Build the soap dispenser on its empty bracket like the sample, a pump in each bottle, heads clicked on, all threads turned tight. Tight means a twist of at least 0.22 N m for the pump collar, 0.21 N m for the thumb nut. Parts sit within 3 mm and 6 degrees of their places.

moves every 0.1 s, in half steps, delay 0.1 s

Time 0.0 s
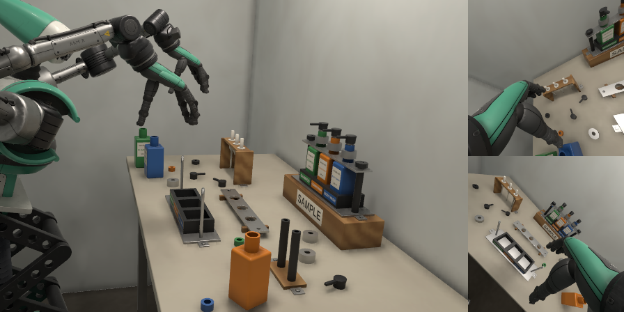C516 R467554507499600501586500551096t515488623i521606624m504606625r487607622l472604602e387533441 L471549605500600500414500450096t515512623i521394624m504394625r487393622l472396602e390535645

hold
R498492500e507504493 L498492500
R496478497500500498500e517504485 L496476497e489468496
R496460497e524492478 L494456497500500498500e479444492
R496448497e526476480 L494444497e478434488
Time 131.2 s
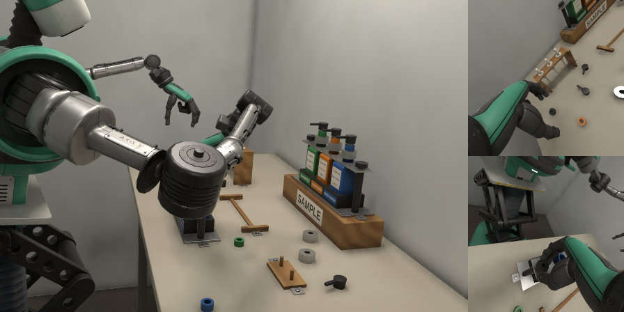C516 R491590501498600496412500547021t514529624i524566625m506564625r490543556l478542551e490559417 L464585640499600499400499495068t515496625i523413626m506413625r490460566l478461559e364551608

L545598555503502499500t500489500i500505500m500505500
L539586546503502499500t500499500i500501500m500501500
L527564532t500496500i500504499m500504499r500500499
L515540517t500499500i500501500m500502500r500500501
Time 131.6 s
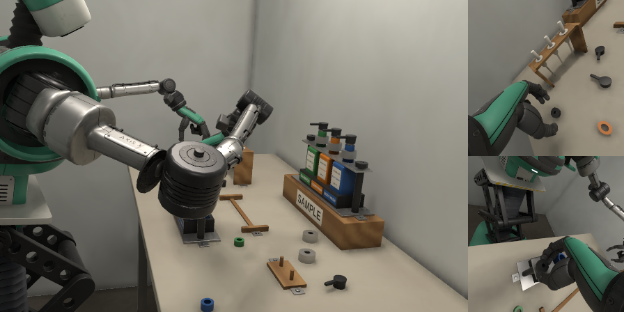C516 R491590501498600496412500547021t515529624i524566625m506564625r490543556l478542551e490559417 L473606652499600499400499496051t515488624i523422626m506422626r490460566l478461559e381559606

R498500499 L505518508t500495500i500501500m500501500
Lt500499500m501500500r500500501
Lt500495500i500503500m500502500r500500499l501500499
Lt500498500i501500500m500499500r500500499l501500500
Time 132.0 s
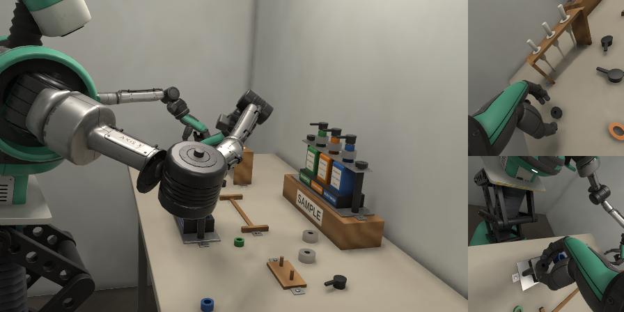C516 R491590501498600496412500547021t515529624i524566625m506564625r490543556l478542551e490559417 L476611654500600500400500496047t515486624i523423625m506423625r490460566l478461559e385561604

Lt500496500i500501500m500501500
Lt500499500i500498500m500499500l500500501
Li500499500
Lm500499500
hold
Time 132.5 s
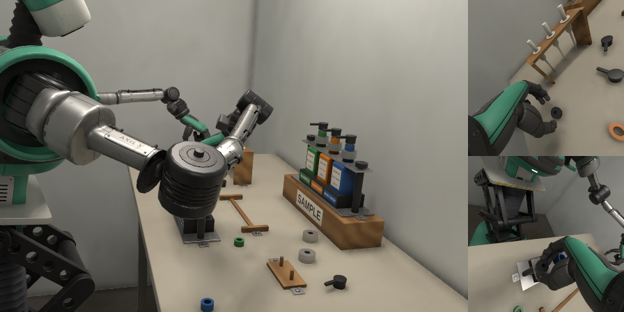C516 R491590501498600496412500547021t515529624i524566625m506564625r490543556l478542551e490559417 L476611654500600500400500496044t515483624i524423625m506423625r490460566l479461559e385561604

Rt505511498i498493498
hold
hold
hold
L499516497
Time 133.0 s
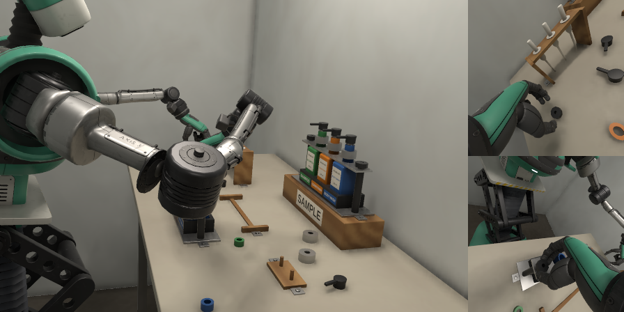C516 R491590501498600496412500547021t516529624i523566625m506563625r490543556l478542551e490559417 L476611654500600500400500496044t515483624i524423625m506423625r490460566l479461560e385561604

L499532494500502500500t500497500i500503500m500503500
L499542494t500491500i500508500m500508500
L501538498t500488500i500512500m500512500
L500524500t500498500i500501500m500501500e504502498
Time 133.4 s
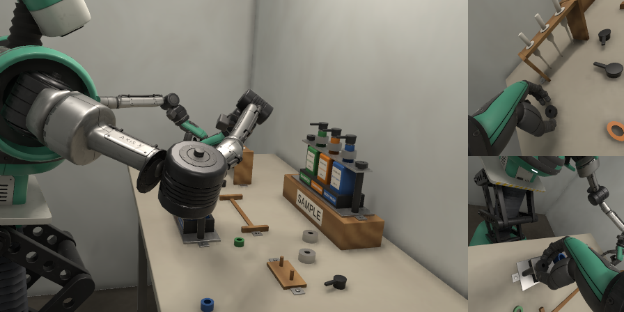C516 R491590501498600496412500547021t516529624i523566625m506563625r490543556l478542551e490559417 L475618653500600500400500497034t515478625i524428625m506428625r490460566l479461560e386563604

Lt500494499i499503499m500503499r500500499l500500499
Lt500501500i500504500m500504500r500500501l501500500
Lt500496500i500504500m500503500r500500501
Lt500493498i500504499m500503499r500500498l500500499
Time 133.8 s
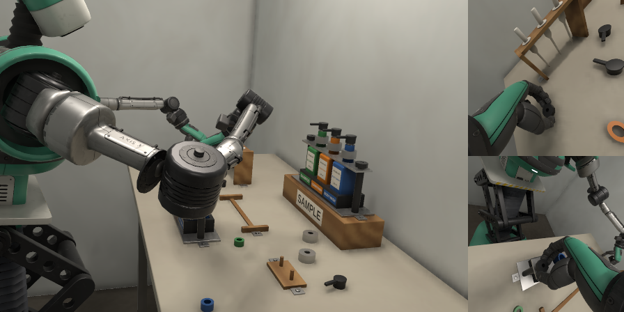C516 R491590501498600496412500547021t516529624i523566625m506563625r490543556l478542551e490559417 L476620653500600500400500497025t515474624i524434625m506433625r490460566l479461559e387563603

Rt503511497m500499500 Lt501487497i499503499m500503498l500500497
Lt501489497r500500497
Li499506499m500506499r500500497l501499497
Lr500500497
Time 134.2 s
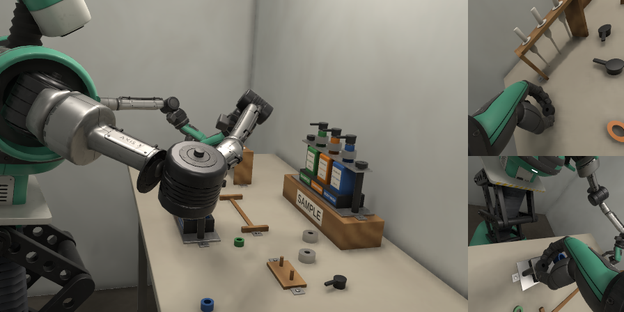C516 R491590501498600496412500547021t516529624i523566625m506563625r490543556l478542551e490559417 L476620653500600500400500497023t515471624i524433625m506433625r490460563l479461557e386563603

Lr500500497l501499498
L498496499t501490498r500500497l500500498
L499488497500502500500
L499478490500504500500r500499497l500500498
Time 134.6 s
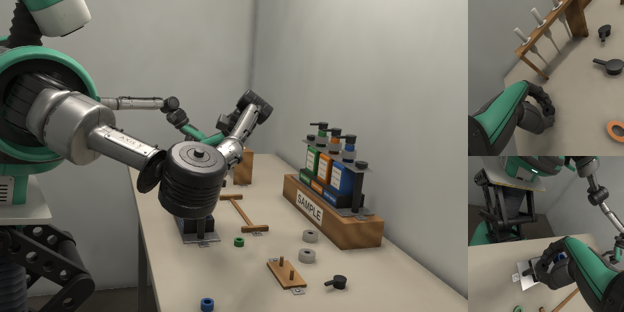C516 R491590501498600496412500547021t516529624i523566625m506563625r490543556l478542551e490559417 L475620653500600500400500497022t515472624i524434625m507434625r490460560l479460554e386563603

L498464466500512500500
L497456438500520500500
L496450414500524500500r499499499l500499499
L494448401500524500500
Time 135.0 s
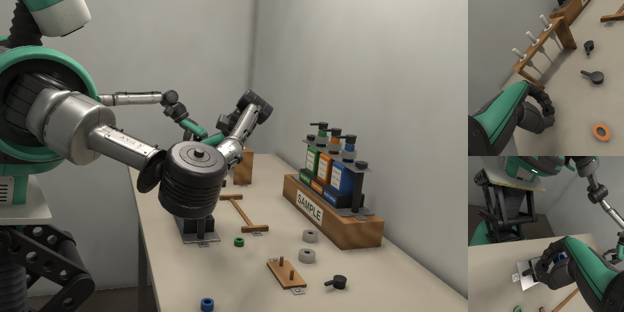C516 R491590501498600496412500547021t516529624i523566625m506563625r490543556l478542551e490559417 L475612644500600500400500508021t516471624i524436625m507434626r490459557l479460552e381562605

L496448395498524499500
L495450392497526501500i500502499m499506497r500499499l500499499
L496452391497526501500e478484505
L495452390499524502500
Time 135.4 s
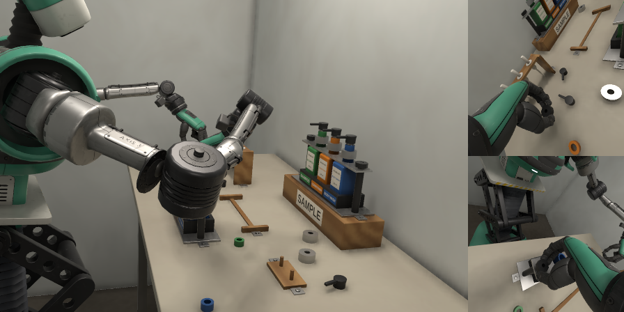C516 R491590501498600496412500547021t516529624i523566625m506563625r490543556l478542551e490559417 L474602622500600501403500526020t516471624i524437625m506434625r490458556l478458551e372560606

Rt502511497 L495452390499524502500
L498454389497526501500
L498456389498526499500
L495458390498526499500
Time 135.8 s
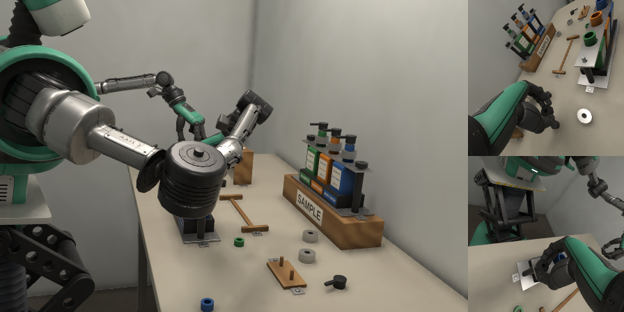C516 R491590501498600496412500547021t515529624i523566625m506563625r490543556l478542551e490558417 L473592599500600500410500543020t516471624i524437624m506434625r490458556l478458551e370558607

L495460390497526501500
L496464391499526502500
L497470401499524502500e532498499
L496478417497522501500t499491497r500499500
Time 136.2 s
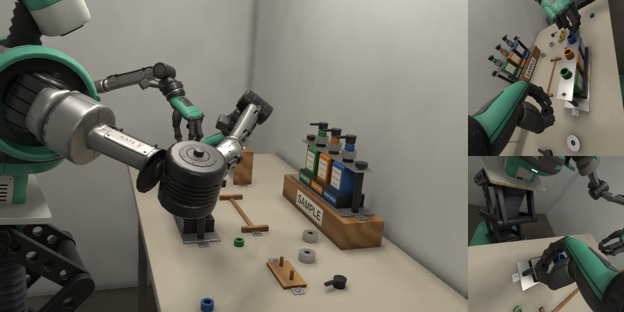C516 R491590501498600496412500547021t515529624i523566625m506563625r490543556l478542551e490558417 L472584576500600501419500559020t516471624i524437624m506434625r490458556l478458551e374558607

L497490441498518499500
L498500466500514500500
L498502484
hold
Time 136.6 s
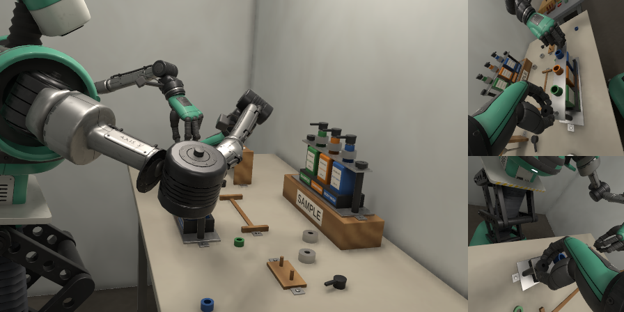C516 R491590501498600496412500547021t515529624i523566625m506563625r490543556l478542551e490559417 L472583565500600500427499568020t516470624i524437624m506433625r490457556l478458551e379558606

L499500502498500499500
hold
hold
hold
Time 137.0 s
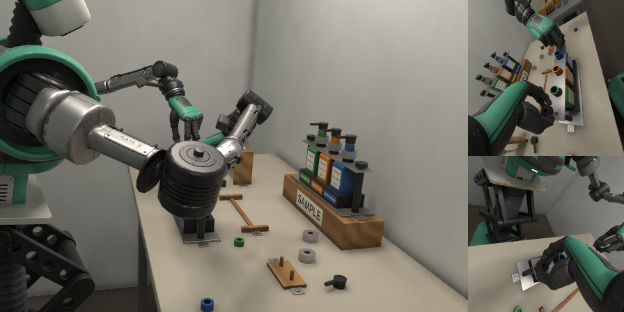C516 R491590501498600496412500547021t515529624i523566625m506563625r490543556l478542551e490559417 L472583565500600500427500568020t516470624i524437624m506433625r490457556l478458551e379559606

hold
L497508498502500494500
L493516496502500489500
L494522498503500492500
L496522500500500496500
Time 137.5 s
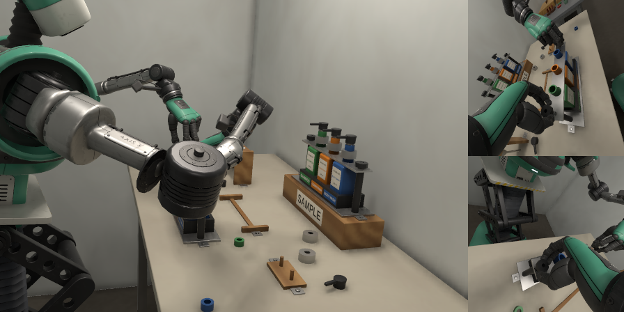C516 R491590501498600496412500547021t515529624i523566625m506563625r490543556l478542551e490559417 L471586565505600501427503568020t516470624i524437624m506433625r490457556l478458551e375559606

L498522499t498492498m501507497
L500520500
L500514500
hold
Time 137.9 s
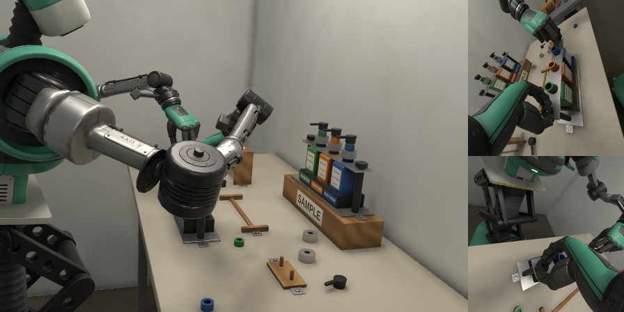C516 R491590501498600496412500547021t515529624i523566625m506563625r490543556l478542551e490559417 L471590565506600501427504568020t515471624i524437624m507433625r490457556l478458551e374560606

hold
R500500500500524500500t502513497i500492498 L500500500500518500500t499489497i499502500m499508497
R501500498500552500500t502514496m500498499 L499500502502540501500t500488497
R500500496500582500500e471478422 L501502503502566501500i499503500m499509497
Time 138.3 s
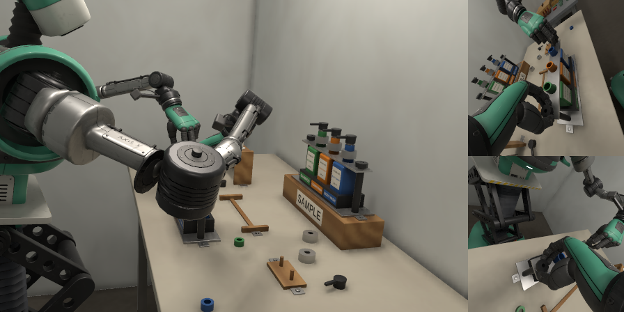C516 R491590501498600496418500557021t514529624i524566625m506564625r490543556l478542551e490558416 L471590565506600500433504574020t515471624i523437625m506433625r490457556l478458551e375561606

R502502494500604500500t504514496 L502502504499588502500
R502500494503614499500 L502500504499596502500
R502500494503612499500m499496499 L502502504499598502500t498488497
R500500496503594499500 L503502502499598502500
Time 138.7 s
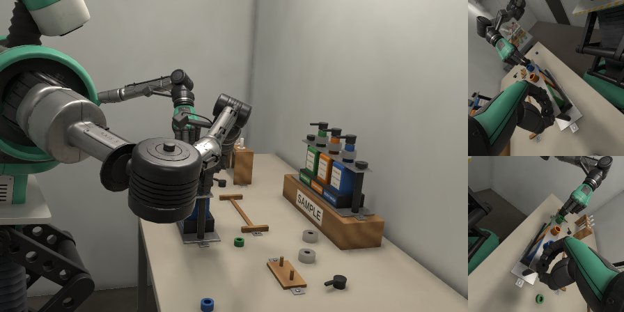C516 R491590500496600499489501599020t514530624i525566625m506564625r490543556l478542551e480551395 L471590566505600497498503600020t516470624i523437625m506434625r490457556l478458551e392563602

R500500496503572499500 L503502502499600502500e588466474
R499500497502542501500t505512497i498490497 L504502500499602502500e580436480
L504500500500598500500e572422480
L504500500500580500500e556432479
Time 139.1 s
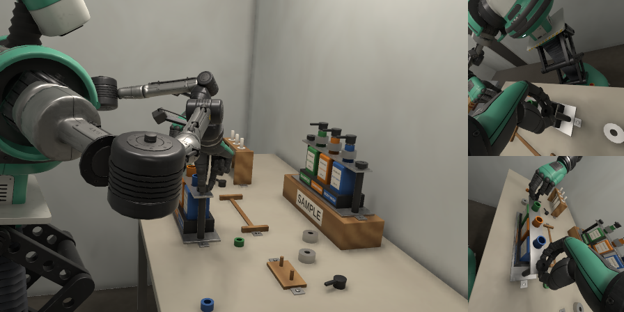C516 R491590500495600501523500597020t515530624i524566625m505564625r490543556l478542551e478549392 L471590566502600494558504582020t516471624i523437625m506434625r490457556l478458551e405556598

L503500502501558503500t497488496i500503499e538450482
Rt503508498i498492498m501500500 L502500501501532503500
Rt503509498m501499500
Rt503510497i498491497
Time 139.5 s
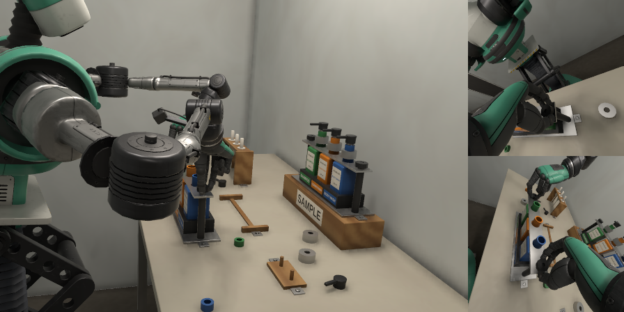C516 R491590499495600501522500597021t515530624i524567625m506564625r490543556l478542551e478549392 L472590566499600494582504556020t516470624i524437625m506434625r490457556l478458551e414546594

Rt503509498i499491498
Rt502506498i499493498 Lt498491498m500507498
Rt501502500i500497500m500499500 Lt499497499i500501500m500503499
Rt500499500i499500500m500501500 Lt500501500i500499500m500499500e499490502
Rt500499500i500501500 Lt500501500m500499500
